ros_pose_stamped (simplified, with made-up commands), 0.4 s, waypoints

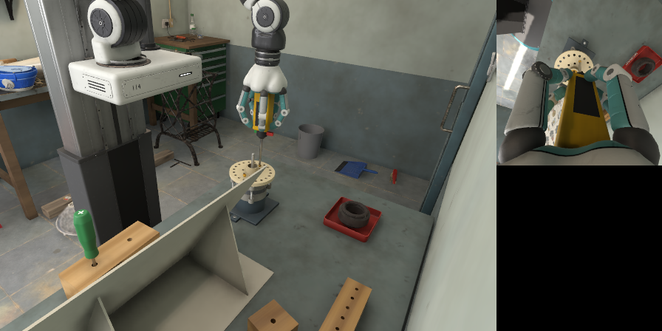R 469 91 1100, -1 0 -100, 90 -43 -1, 40, tips 0 -30 146, 26 -9 144, 16 21 145, -15 22 145, -28 -10 145. Base. Camera 852 -571 1408, -46 73 -50, 83 55 4
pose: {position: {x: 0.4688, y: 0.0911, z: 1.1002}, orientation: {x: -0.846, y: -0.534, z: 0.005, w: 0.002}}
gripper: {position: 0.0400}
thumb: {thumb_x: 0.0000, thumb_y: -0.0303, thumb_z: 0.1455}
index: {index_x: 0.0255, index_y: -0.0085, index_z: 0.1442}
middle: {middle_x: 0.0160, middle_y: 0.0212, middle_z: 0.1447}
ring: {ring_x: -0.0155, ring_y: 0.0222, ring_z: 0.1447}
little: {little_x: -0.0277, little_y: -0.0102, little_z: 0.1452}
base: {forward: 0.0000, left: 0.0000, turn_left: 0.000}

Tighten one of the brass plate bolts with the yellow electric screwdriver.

pose: {position: {x: 0.4670, y: 0.0907, z: 1.0919}, orientation: {x: -0.846, y: -0.533, z: 0.007, w: 0.002}}
gripper: {position: 0.0253}
thumb: {thumb_x: 0.0000, thumb_y: -0.0016, thumb_z: 0.1288}
index: {index_x: -0.0074, index_y: 0.0025, index_z: 0.1204}
middle: {middle_x: -0.0057, middle_y: -0.0078, middle_z: 0.1198}
ring: {ring_x: 0.0063, ring_y: -0.0067, ring_z: 0.1199}
little: {little_x: 0.0087, little_y: 0.0027, little_z: 0.1193}
base: {forward: 0.0000, left: 0.0001, turn_left: 0.000}
